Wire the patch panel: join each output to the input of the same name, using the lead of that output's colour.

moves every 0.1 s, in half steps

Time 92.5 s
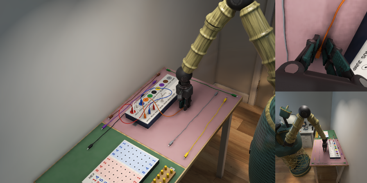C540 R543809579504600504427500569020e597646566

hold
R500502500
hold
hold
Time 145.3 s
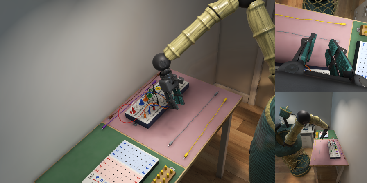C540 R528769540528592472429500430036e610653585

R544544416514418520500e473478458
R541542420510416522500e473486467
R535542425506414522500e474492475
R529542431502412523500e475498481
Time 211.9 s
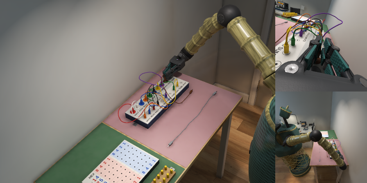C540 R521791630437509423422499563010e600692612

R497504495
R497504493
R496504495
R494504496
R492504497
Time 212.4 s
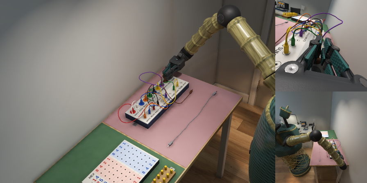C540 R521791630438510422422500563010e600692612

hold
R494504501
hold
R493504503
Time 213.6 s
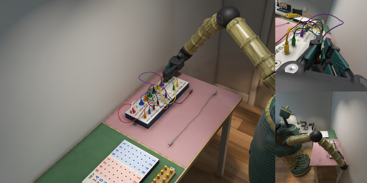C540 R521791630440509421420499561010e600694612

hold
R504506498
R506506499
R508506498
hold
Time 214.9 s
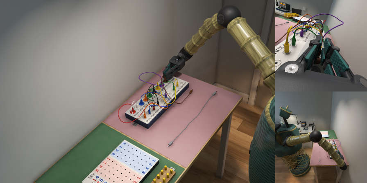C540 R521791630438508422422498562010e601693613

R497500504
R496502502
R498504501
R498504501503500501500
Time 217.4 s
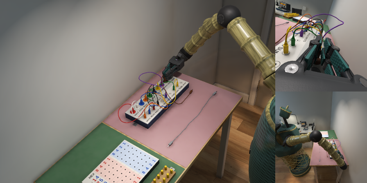C540 R521791630439509421421499561010e600693612

R488500499
R489502501
R492504502
R496504500504498503500
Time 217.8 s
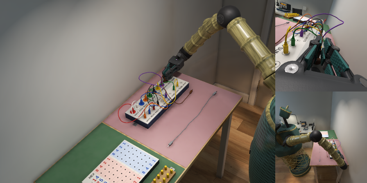C540 R520791630440510421420500561010e600694612

R499504498504494503500
R503504496504494503500
R505504497501496502500
R507504497
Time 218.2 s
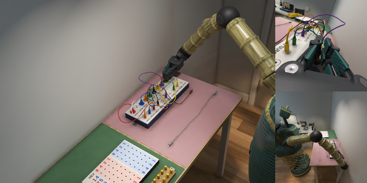C540 R521791630442509419418498558010e600694613

hold
R504506498501500497500
R502504499501502497500
R503506501
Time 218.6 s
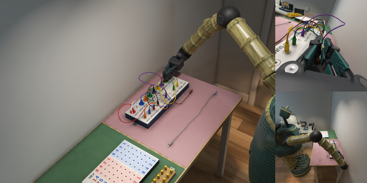C540 R521791629441509419419497559010e600694613

hold
R504506503
R503506505
R503506507
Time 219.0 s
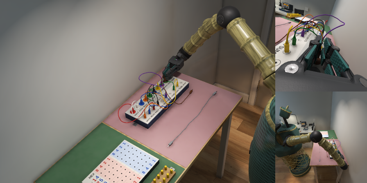C540 R521791630442509419419498558010e600695613

R504506509
R504506509
hold
R502506508
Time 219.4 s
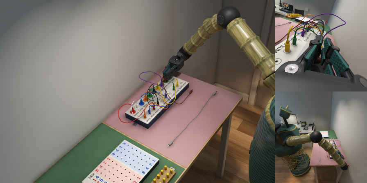C540 R521791630442509419419498558010e600695613

R502504504
R503506501
hold
R502506499
hold
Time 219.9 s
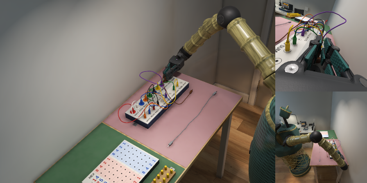C540 R521792631441509419419498559010e601695613

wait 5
R501504502
R502506504
R504506503
R505504502
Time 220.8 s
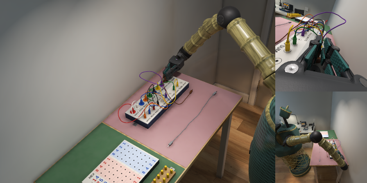C540 R521792631442509419419498558010e601695613

R506506504
R508506503
hold
R509506500
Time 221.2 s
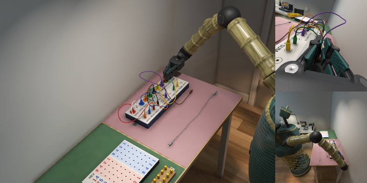C540 R522792631441509420419497559010e601695614

hold
R510506497
R509506496500500496500
R511506495
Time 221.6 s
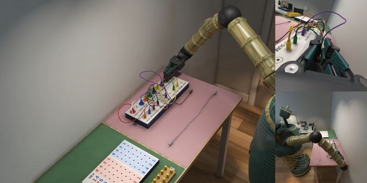C540 R522792631440509420420496560010e602694614

R508506494499500494500
R503506496499502494500
R499504498497506495500
R502504499497510495500
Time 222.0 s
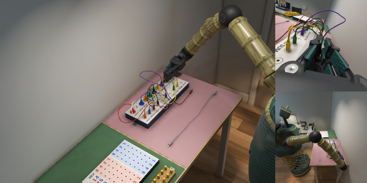C540 R522792631438509422422497562010e603693614

R504504498498510496500
R503504501501506497500
R501504502501504497500
R500506500501504497500
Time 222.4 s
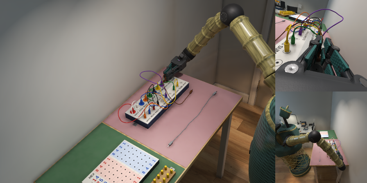C540 R522792631434510426425498566010e604692614

R500506500500506500500
hold
R500506500
R500508500
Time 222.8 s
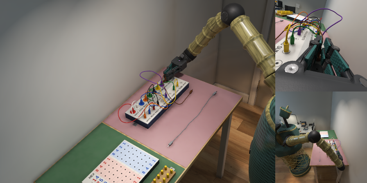C540 R522792631432509427427498568010e605692614

R500510500500500500500
hold
R500512500500500500500
R500514500500500500500
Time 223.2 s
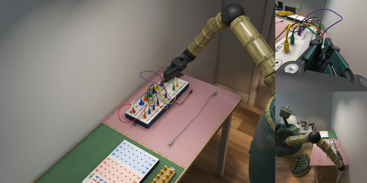C540 R523793631432508427427498568010e605693615

R500514500
R500516500499500498500
R500518500497500499500
R499518498
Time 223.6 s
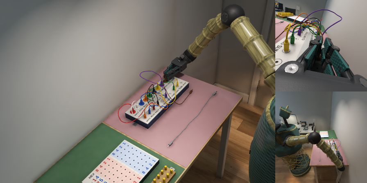C540 R523793631432505427427498568010e606695616

R499518498499500498500
R500518500500500500500
R500514500498500501500
R500514500498500501500
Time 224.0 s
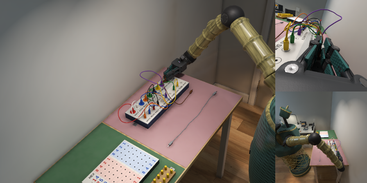C540 R523794631432503427427498568010e606696617

R499516498
R499518498500500500500
R500520500500500500500
hold
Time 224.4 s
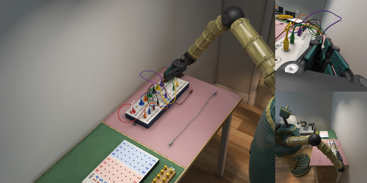C540 R523795631432500427427498568010e607698618

R500520500499500498500
R500520500499500498500
R499520498498500501500
R499520498498500501500
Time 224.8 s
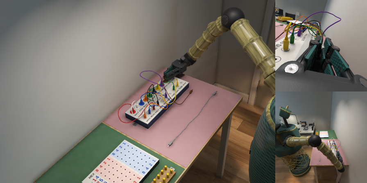C540 R523795631432496427427498568010e607700619

R499520498498500501500
hold
R499520498
R499520498502500495500
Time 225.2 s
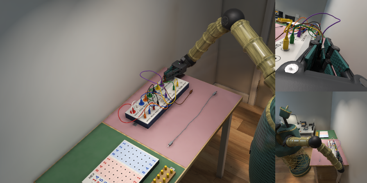C540 R523795631432493427427498568010e608702620

hold
R499520498502500495500
hold
R499520498
R499520498
hold
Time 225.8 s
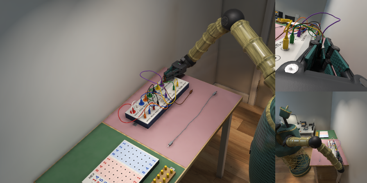C540 R523796631432493427427499568010e608703620

R499522498
hold
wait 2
R500520500
R498502501500500500500
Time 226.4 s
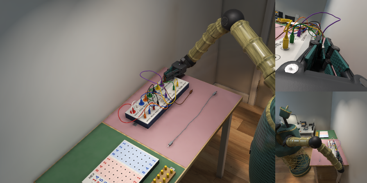C540 R522796631432493427427499568010e607703620

hold
hold
hold
hold
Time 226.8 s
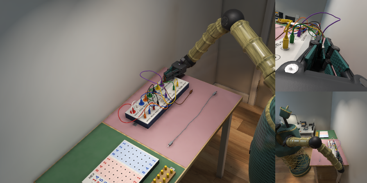C540 R522796631432493427426499568010e608703620

R500500500500500500500
hold
hold
hold
R499500498500500500512
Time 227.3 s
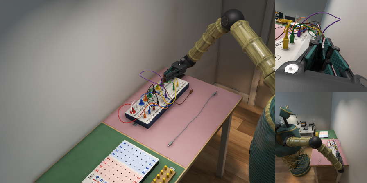C540 R522796631433493427426499568010e608703620

hold
hold
hold
hold
R504496505502500499500
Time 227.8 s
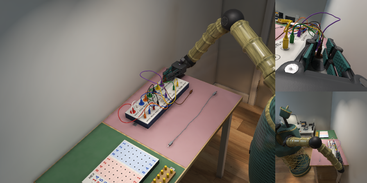C540 R522796631433493427426499568022e608703620

R510492511
R518476518505500497500
R527458523509500491514
R530438516518498482500e513418467
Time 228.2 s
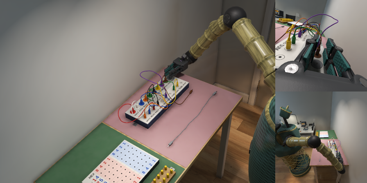C540 R525793635432496426426499568022e611698619

R530424501528496475500e498388441
R524420482537494466500e481364411
R519426462544494459500e475356388
R517434452546494458500e472364374
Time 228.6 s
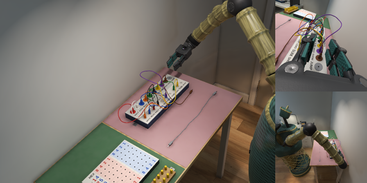C540 R532776633438531428424499565036e609671602

R518444451547494459500e465380364
R521458452547494459500e477394369
R527474449547494459500e474410368
R534492446547492459500e467428367
